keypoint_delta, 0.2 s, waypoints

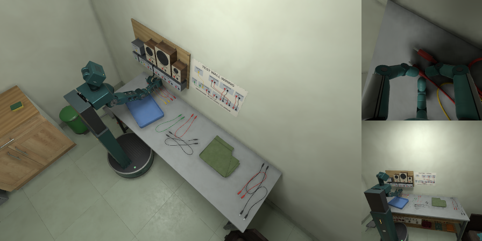R -360 1612 1449, -39 85 36, 63 53 -57, 16, tips 0 -16 136, 15 9 137, -14 8 137. Base. Camera 1620, 0 86 52, 100 0 0

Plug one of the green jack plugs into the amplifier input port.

R502501500503505493492496503t500504500i495497499m505497499 B500500500
